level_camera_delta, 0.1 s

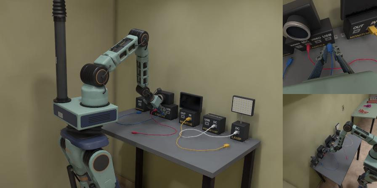R 166 616 1986, 51 66 55, 73 0 -68, 20. Base. Camera 687, 1 24 97, 100 -3 0

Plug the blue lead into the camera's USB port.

R509500510500500500480 B500500500
